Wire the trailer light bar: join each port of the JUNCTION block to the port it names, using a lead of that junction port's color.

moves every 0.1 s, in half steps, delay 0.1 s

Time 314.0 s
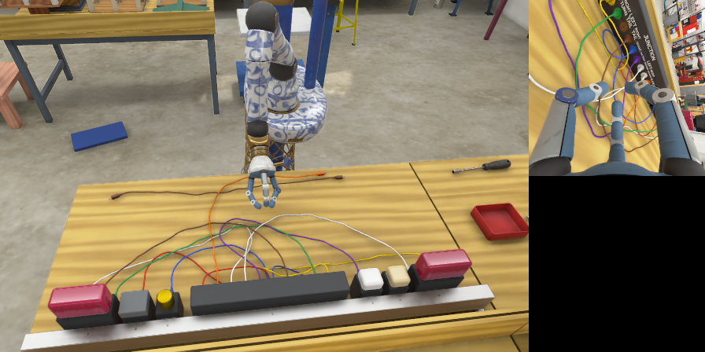C546 R507715432513550415418457462028t500478647i519511647m481511646e501607514

R521506546501470502500
R518508543501464502500
R518508543503462501500
R520506544503462503500
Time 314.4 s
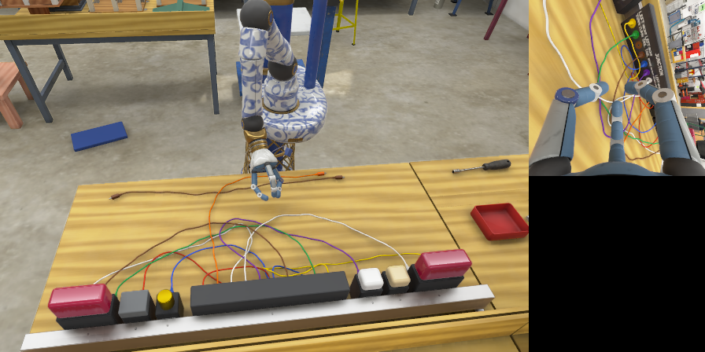C546 R513717443531551419429456445028t500478647i519511647m481511646e497606517

R520506544503464503500
R519508542503464501500
R519508542501462502500
R518508543501462502500
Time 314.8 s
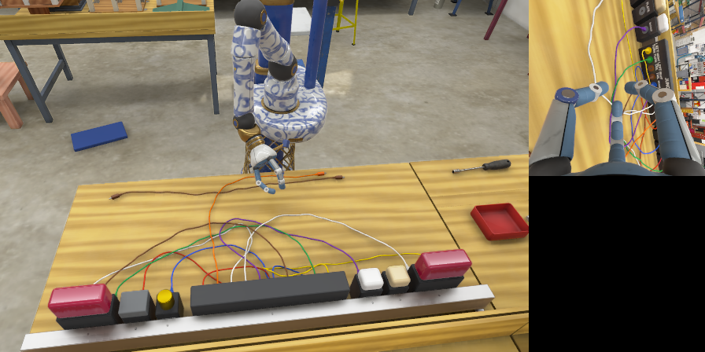C546 R518718453550552431447456428028t500478647i519511647m481511646e492607519

R519506542503462501500
R519506540503462503500
R521508541503464503500
R521508541503464501500
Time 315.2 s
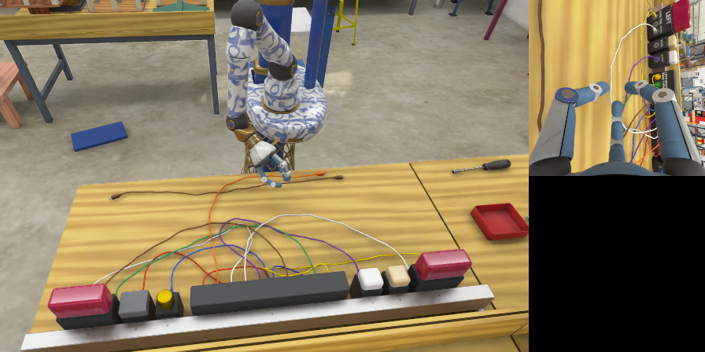C546 R523719462566554448469456415028t500478647i519511647m481511646e489607520

R521506539501464502500
R523506541501464502500
R523508541503462503500
R523510539503462503500
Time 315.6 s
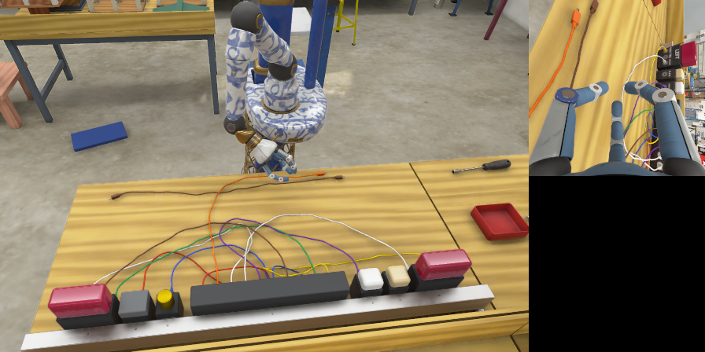C546 R528721472577555468494456410028t500478647i519511647m481511646e489609518

R524510538503464501500
R526512535503464501500
R527516535501464502500
R530520530501464502500
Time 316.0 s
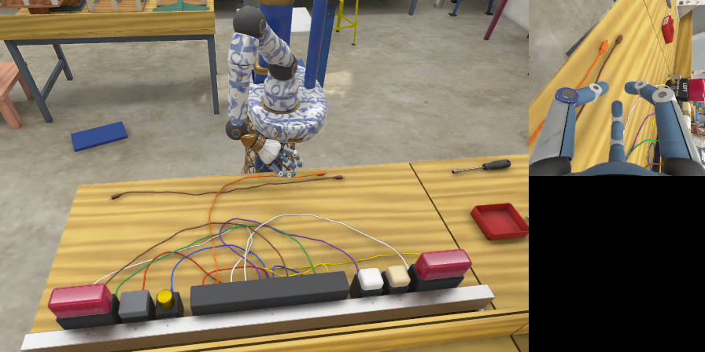C546 R534723481582556491519458411028t500478647i519511647m481511646e491611515

R532524524503466501500
R532530518503474501500
R530530512501482502500
R517518507
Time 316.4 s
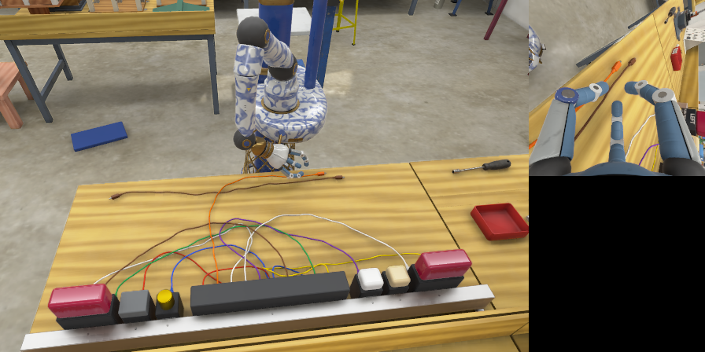C546 R541729487582557510539459418028t500478647i519511647m481511646e494615508

R505506502
hold
hold
hold
R525506506500496500500
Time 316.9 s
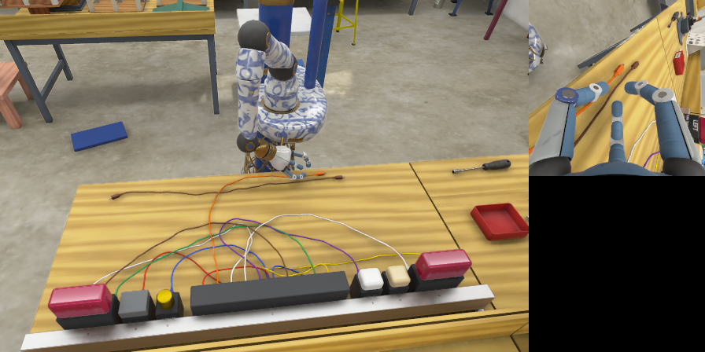C546 R542731488581557512541459419028t500478647i519511647m481511646e495617506

R553512513501494502500
R567516516501494502500
R566518517500496500500t500503500i497499500m502498500e515512484
R546522511500496500500t500508500i493496500m507496500
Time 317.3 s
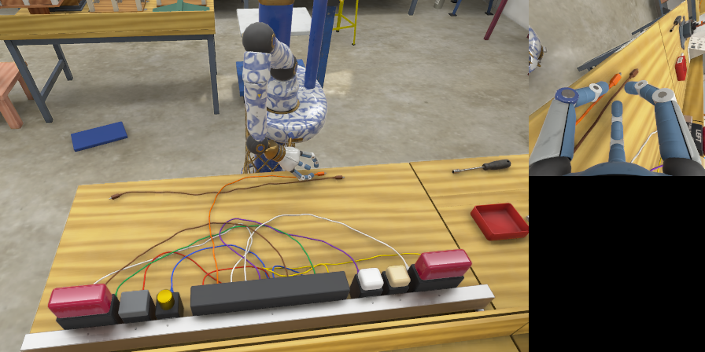C546 R551733490580558515544460420028t500478647i519511647m481511646e499618503

R525526506t500508500i494497500m506496500
R511522502t500504499i494497498m505497498
R503514501t500501500i498499500m501499500
R500512500
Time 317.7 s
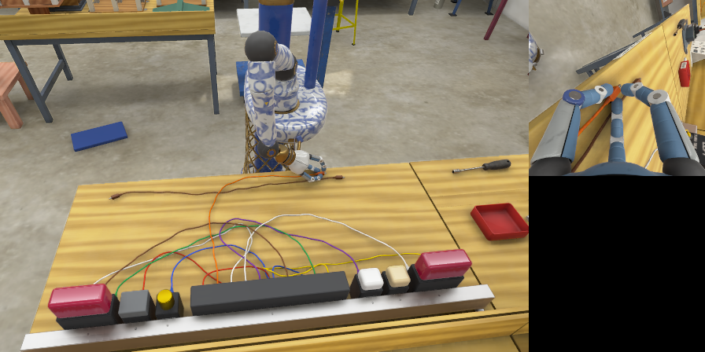C546 R558738492580558517546460421014t500486646i513508647m487508646e500622500

R499516498t500502500i496497499m503496499
R501516497t500504498i492495495m507493496
Rt500503499
R501512496i495497497
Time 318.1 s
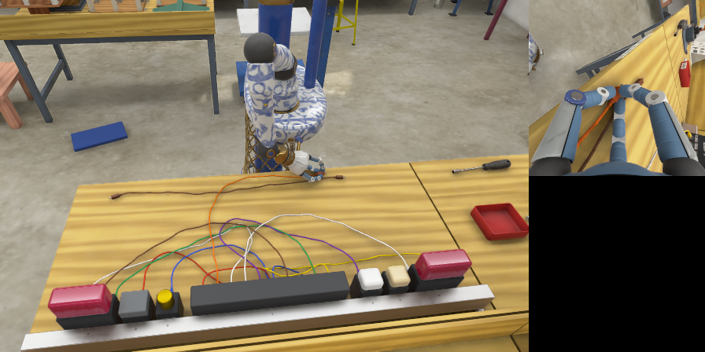C546 R558739492580557517546459421007t500490644i509505645m490512646e500623499

R501510496
R501496496
R502480495
R502460499
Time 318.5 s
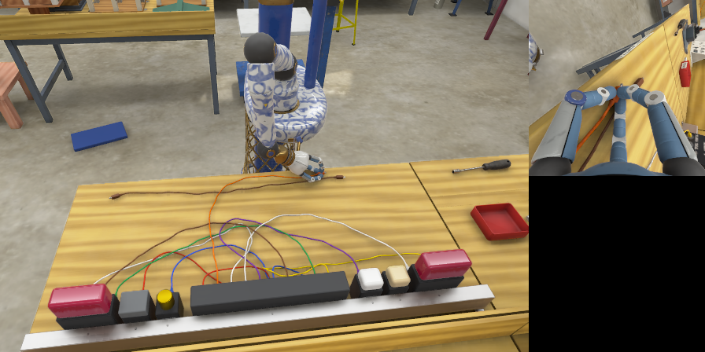C546 R558739492580558517546459421006t500489644i507504644m490511645e500623499

R499450503t500502499i501501500m503494498
R500466500i501501501
hold
Rt500501500i502501502m501496499
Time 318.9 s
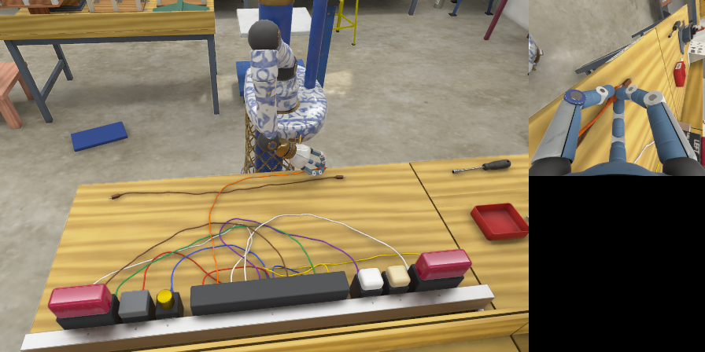C546 R559731492580558516546460421006t500487645i506503643m490509646e503616504

Ri502501501
R501500496t500503499i500500499m503495498
R508498474499502498500t500505497i498499498m505495497
R516494451499506498500t500506497
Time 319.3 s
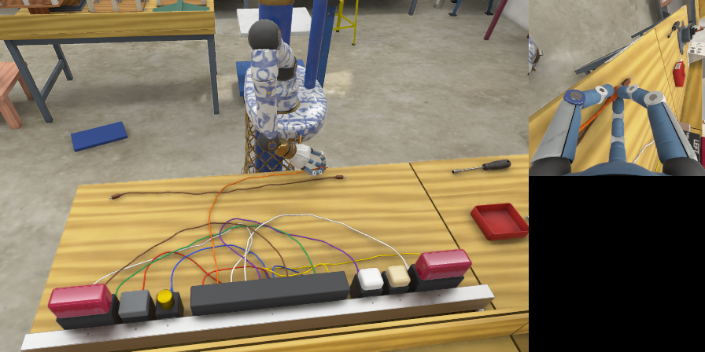C546 R559731491580558517546460421008t500486646i507504644m489509646e503616504

R521494439499518498500i498499499e501504496
R521494435497530499500t500505498e492502501
R520492433497538499500t500506498i497498499m506493496
R522492432497540497500t500507497i496498498m508492495
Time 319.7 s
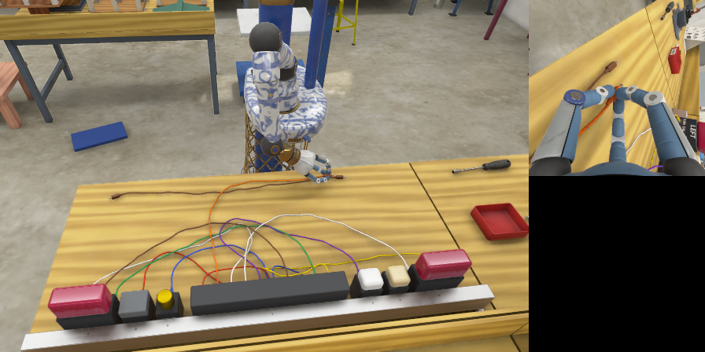C546 R563730479582557506535459416005t500488645i505503643m490509646e503617503

R522494432497538497500t500508496i495497497m510491494
R522494432499538496500t500509495i494497496m511490493
R524494432497540497500t500511495i493496496m513490492
R524492432497540499500t500511494m513489491
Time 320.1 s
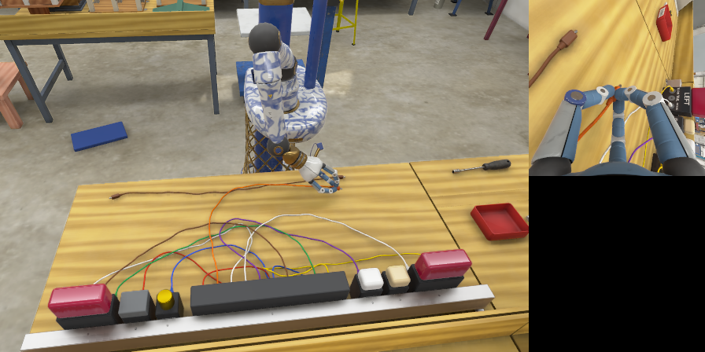C546 R568728463581556482510458410004t500488645i504502642m490509645e503618503

R523492434497538499500
R523492434497538497500
R525494434499540496500
R527492433499540496500
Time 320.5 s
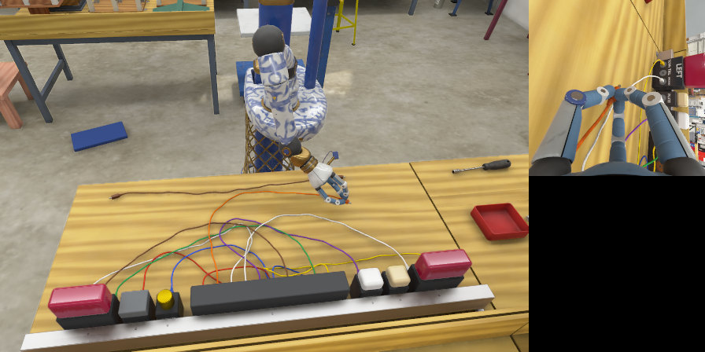C546 R573727447574554459484456412003t500488645i503502642m491509645e506619501

R527492433497540499500
R525492434497538499500
R525492434497538497500
R526492431497540497500
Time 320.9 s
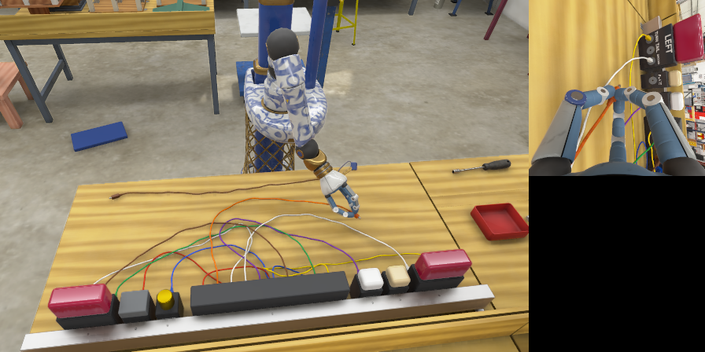C546 R578726432560553440459456420003t500489645i503502642m491509645e517620499

R526494431497540499500
R529494432497540499500
R529498434497540499500
R529502434499540498500
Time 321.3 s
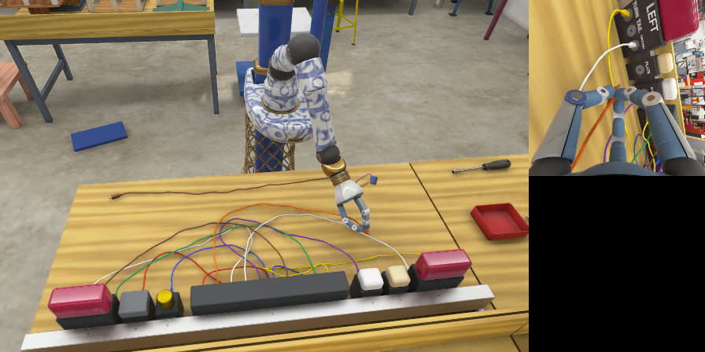C546 R583725416541551424437456436003t500489645i503502642m491509645e533622497

R529508434499540496500
R532514435497538497500
R531520444497530499500
R527522456500520500500m513487491
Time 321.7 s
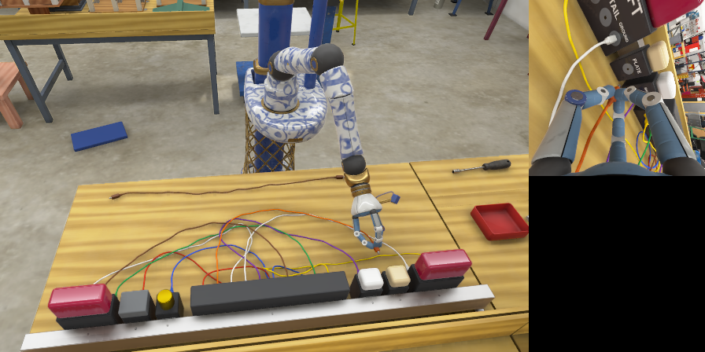C546 R589727400519549415421456457003t500489645i503502642m491509645e552631498

R515514476500510500500
hold
Rt500509496i496497498m510489493
Rt500507497i499499499m508490494
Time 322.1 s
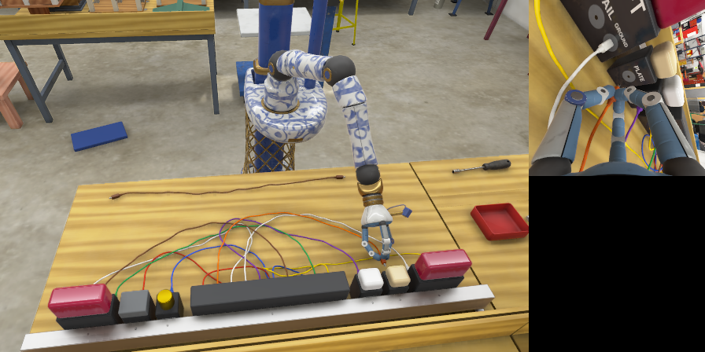C546 R592730394511549414417456465003t500488645i503502642m491509646e560638498

hold
hold
hold
hold
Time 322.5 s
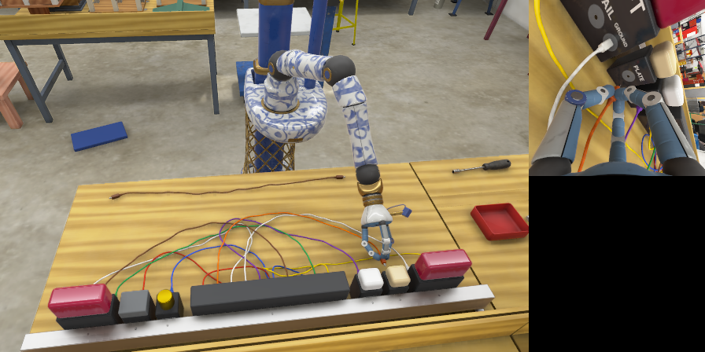C546 R592730394511549414417456465004t500488646i504502642m490509646e560638498

R498500482500502500500
R496500465500504500500
R496502465500506500500
R499500473
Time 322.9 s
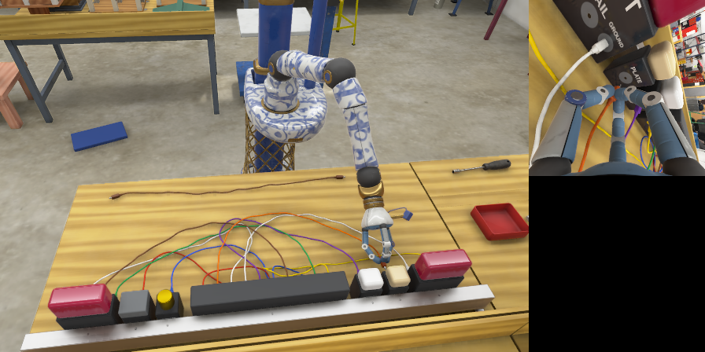C546 R591730390509549414417456466004t500488646i504502642m490509646e560641497

R501498480
R502498487
R500498489500500500500
R500500489
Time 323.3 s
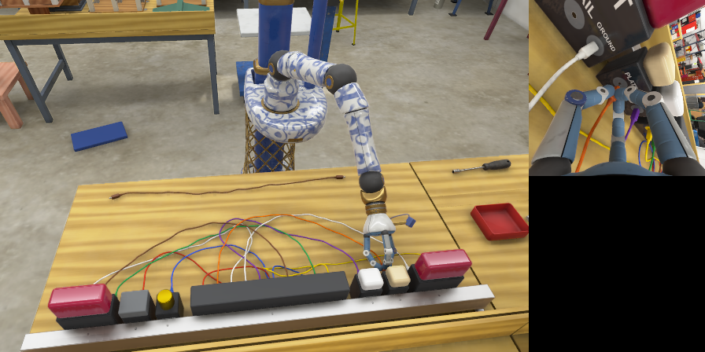C546 R591730386508549413416456468004t500488646i504502642m490509646e562644496

R502500489
R500500489t500509495i497498499m509489493
R498500490t500511494i496498498m511488492
R499500492t500512494i495497497m512487491
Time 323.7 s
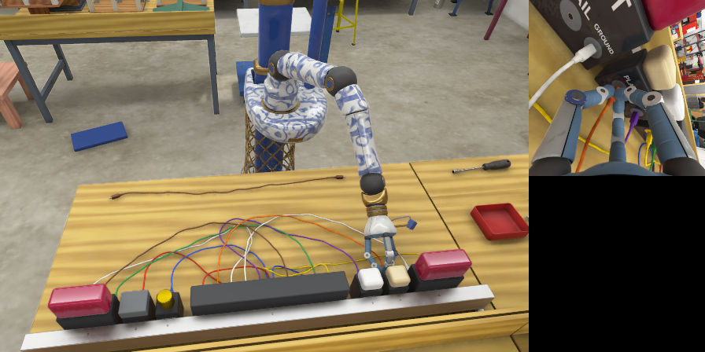C546 R591730384508550414416456467003t500488646i504502642m490509645e562646496

hold
hold
hold
R499500496t500506497i498499499m506493496
R500500500t500501500i499500500m501500500
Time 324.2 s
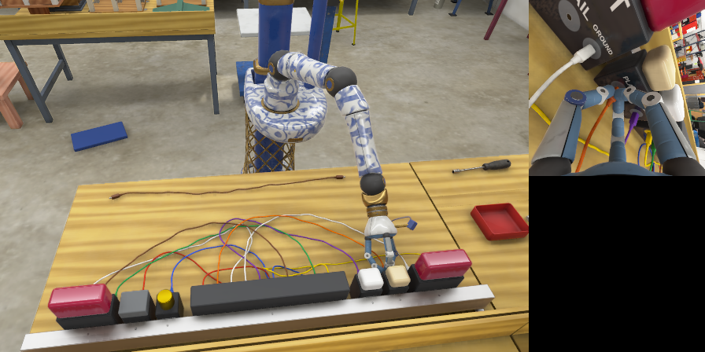C546 R591730384508550414416456467003t500488646i503502642m490509645e562646496

Rt500499500i501501500m499500500
Rt500498500i502501500m499500500
R497500499500498500500t500498500i503501500m498500500
R496500501t500497500i503502501m498501500
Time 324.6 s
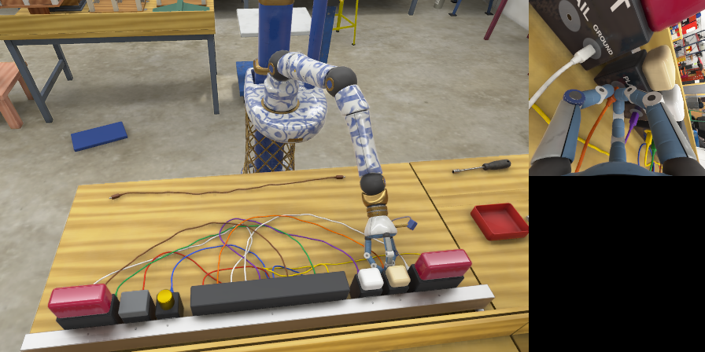C546 R592730384508549413416456467006t500486646i504503642m489510646e562646496

R495504515500496500500i502501500
R493510528500496500500i505503505m500497501
R494506519t500499501i503501504m502496501
Ri501501503
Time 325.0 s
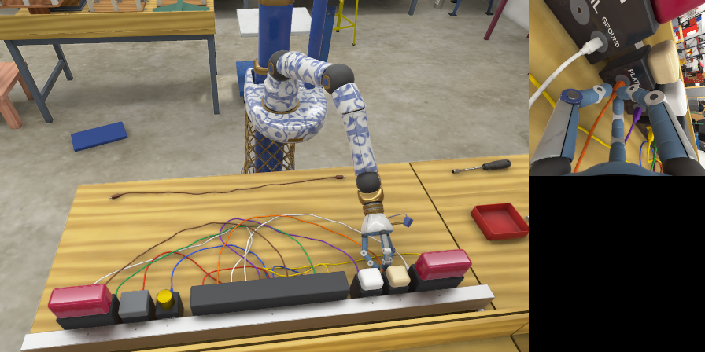C546 R590732387510549414417456465012t500483646i509505645m487509646e560644495

Ri497498501m504497500
R500498500i496498500m505497500
Ri495497500m505497500
Rt500501499i499499499m501499499
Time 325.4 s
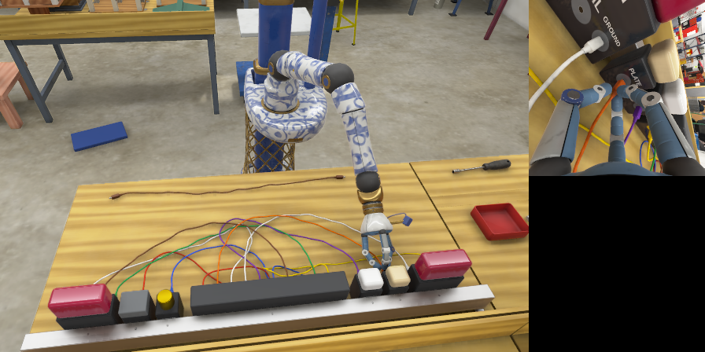C546 R590731387510550414417456465008t500483647i507504647m490506647e559643495

R501498497t500512494i486492490m514492490
R500496494t500508497i491496494m509495494
R500496489t500504498i494497496m507497496
R501494485
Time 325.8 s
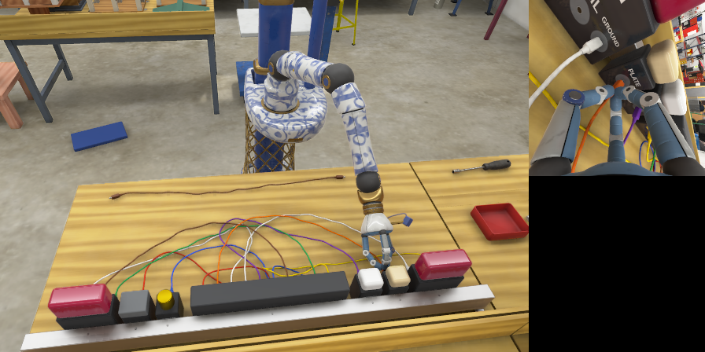C546 R590731387510550414417456465001t500487645i504501645m491503646e559643495

R500496481t500503499
R500498483
R500500487
hold
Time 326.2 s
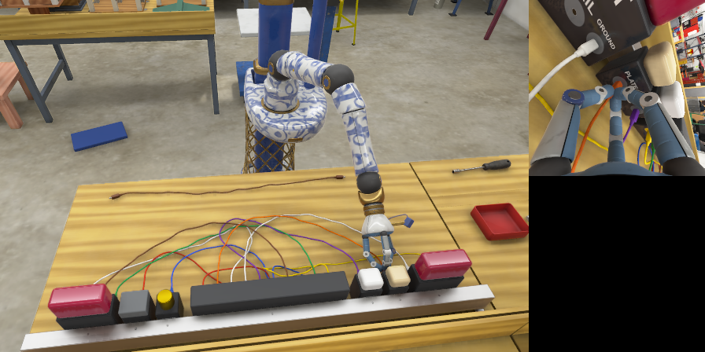C546 R590730385510550414417456465002t500487645i503501644m490503646e560644495

hold
hold
R500500494t500502499i498500499m506498497
R499500498t500497500i505504501m500502499
R498500501t500493501i513508502m493506500
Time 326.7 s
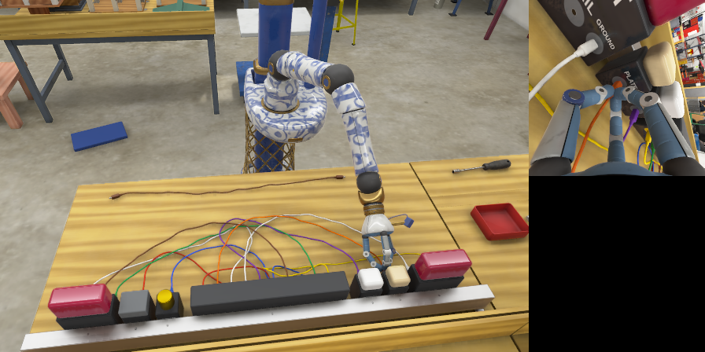C546 R590730385510550414417456465002t500487645i503501644m491503646e560644495

R497496503t500491502i515509503m490507501
R488478515i512507502m491507501
R474460529500502500500m495504501
R446462539502512499500t500499500
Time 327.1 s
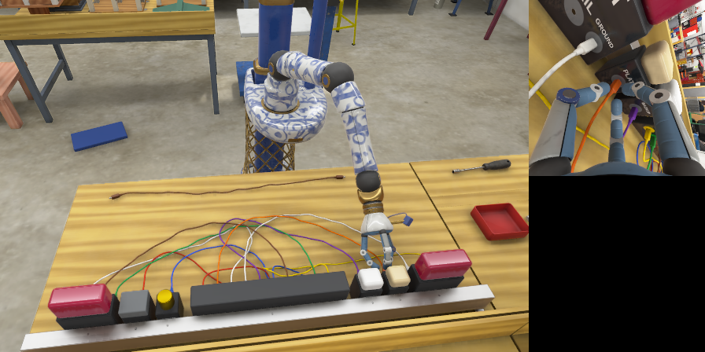C546 R589728387510550414417456465024t500479646i516509647m483510646e558641496

R422472543502520499500
R407486542502522499500
R402496540502522499500
R401502538502524499500
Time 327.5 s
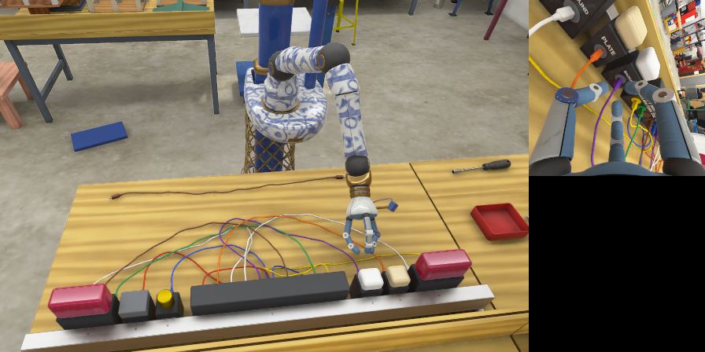C546 R574722396501550413413457474028t500478646i519511647m481511647e553628500

R401502538502524499500
R399502539502524499500e485476512
R399502539502524499500e484478510
R401502538502524499500
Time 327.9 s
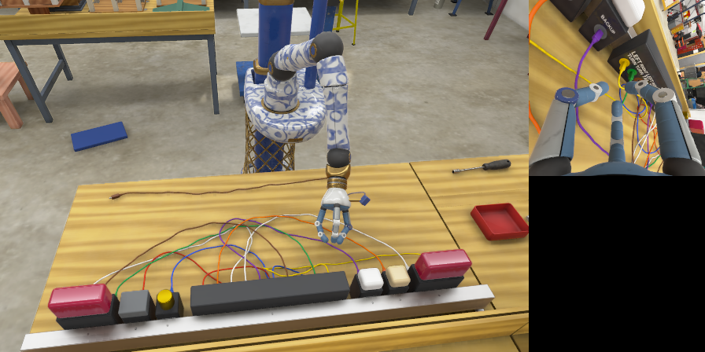C546 R552722404487551415410458489028t500478646i519511647m481511647e548622502

R398502537503526501500
R398502537503524501500
R401502538502524499500
R401502538502524499500
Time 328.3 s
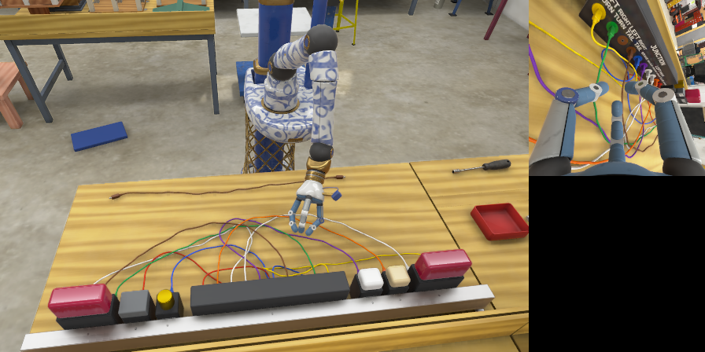C546 R530722413472552419409458504028t500478646i519511647m481511647e543618503

R401502538502524499500
R403500537502524499500
R402500535502522499500
R402502535502522499500
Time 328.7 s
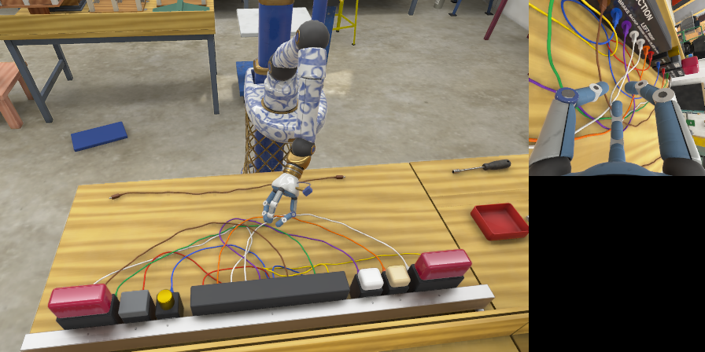C546 R508722422459553426411459520028t500478646i519511647m481511647e536615504

R401502538502524499500
R403500537502524499500
R403500537502522499500
R402500535502522499500
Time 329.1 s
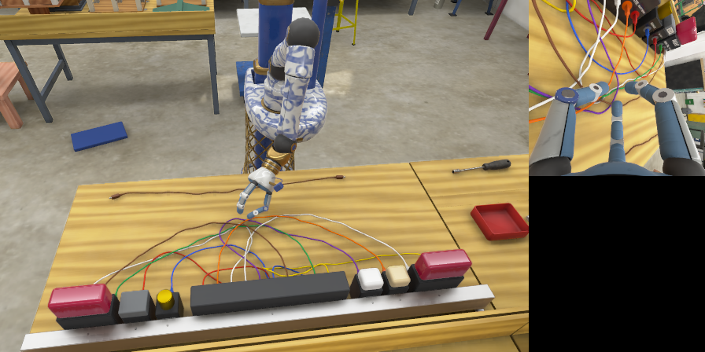C546 R486723430448554434415460534028t500478646i519511647m481511647e529614504

R402500535502522499500
R403500537502524499500
R401500538502524499500
R400500536502522499500
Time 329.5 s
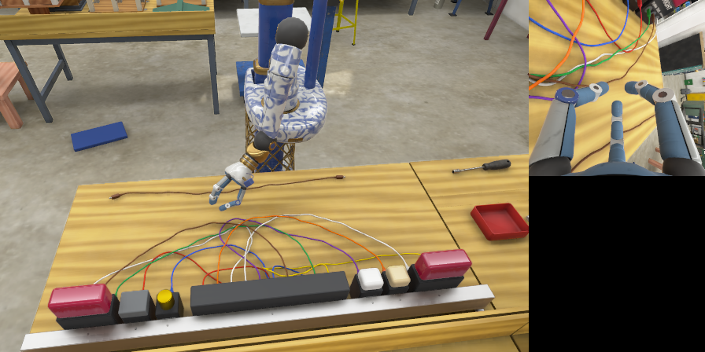C546 R462723440437556446423460549028t500478646i519511647m481511647e519614503

R402500535502522499500
R403500537502522499500
R403500537502522499500
R401500538502518499500
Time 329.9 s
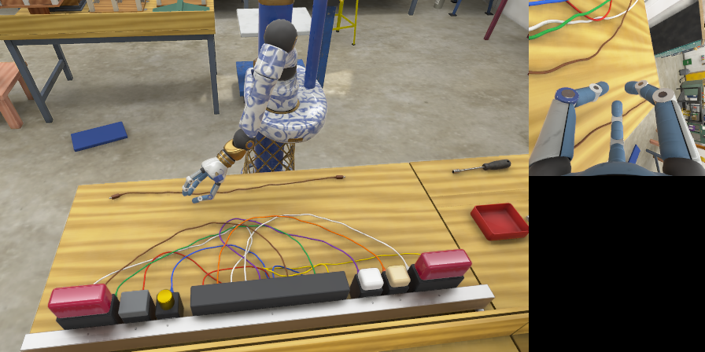C546 R443723447430557457431460559028t500478646i519511647m481511647e513615503

R401498538502510499500
R400498541500504500500
R400500541
R401500538501500502500
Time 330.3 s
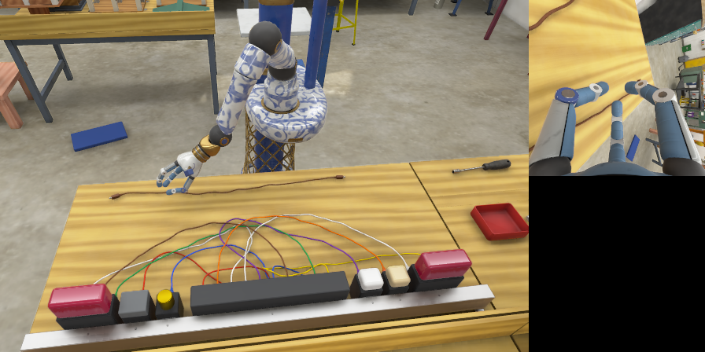C546 R421723456427558464436459565028t500478646i519511647m481511647e501617504

R401502538
R403512531
R406524523
R424532508
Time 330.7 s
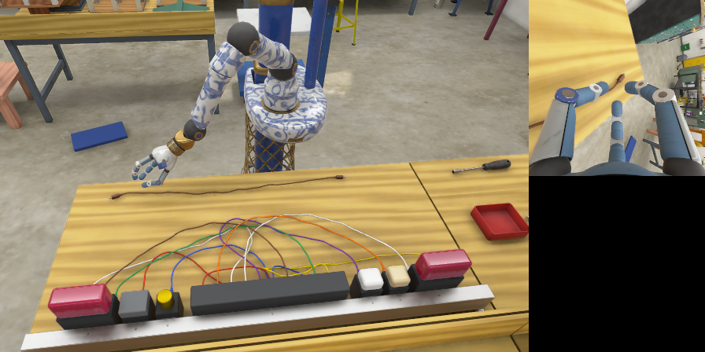C546 R399725463426557464436459565028t500478646i519511647m481511647e485620509

R448534498
R477522496
R495506498
hold
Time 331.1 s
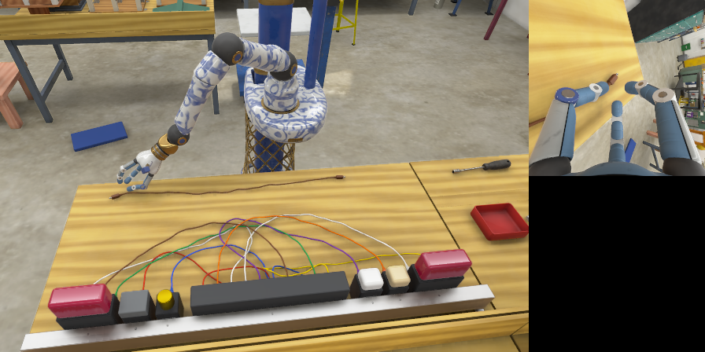C546 R387731464427558464436459565028t500478646i519511647m481511647e475628509

hold
hold
hold
R484510491
R466522483
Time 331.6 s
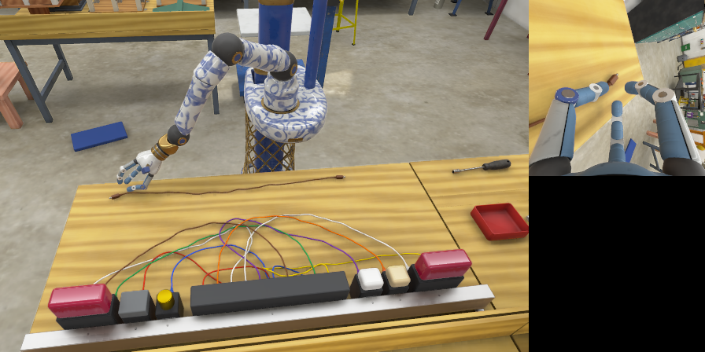C546 R386731464427557464436459565028t500478646i519511647m481511647e474630509

R459528481
R462528484500498500500t500502500i497499500m502498500
R475526490t500508500i492496500m507495500
R487524494t500510500i492495500m508495500
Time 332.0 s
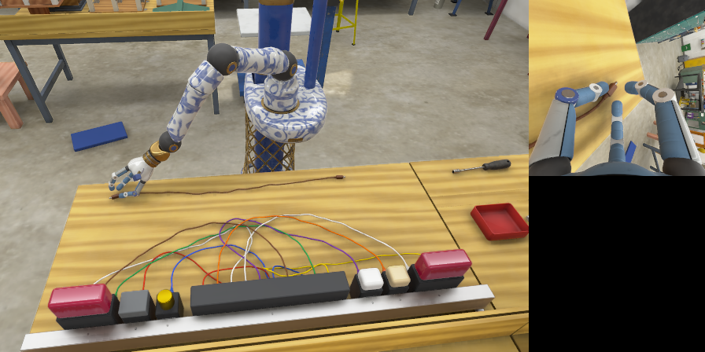C546 R379737460427558464436459565027t500478646i519511647m481511647e470637508

R494516496t500504499i495497498m505497498
R497510499t500501500i498499500m502499500
R500510500t500501500i499499499m501498499
R501512502t500504499i495497498m505495498
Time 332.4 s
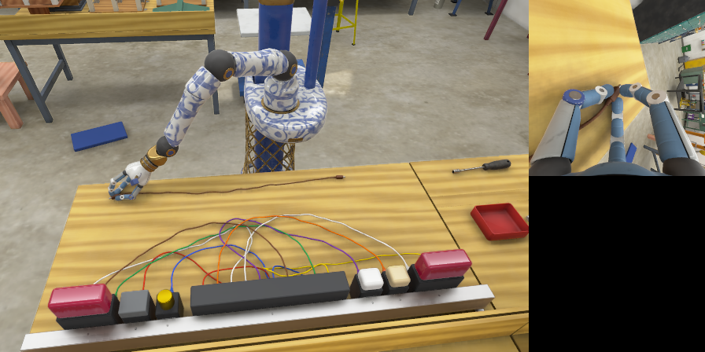C546 R377740459427557463435459565012t500486646i511507646m488508646e468641507

R501512502t500505498i492495495m508492495
R499512503i493496496
Rt500503499
Rm506491496
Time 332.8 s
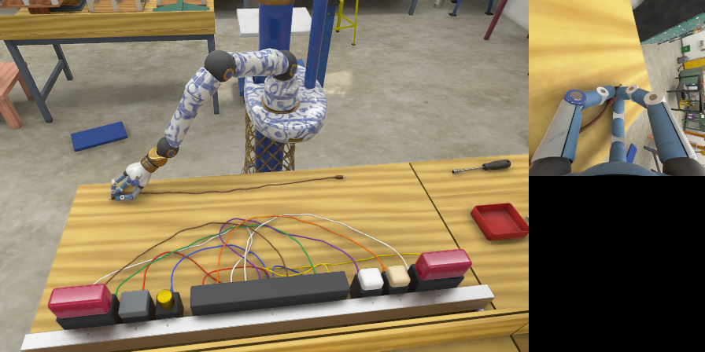C546 R377741459427557463436459565005t500489645i506503643m489510646e468641507

R499498504
R499484504
R499464503
R500452500t500503499i502501502m503493498
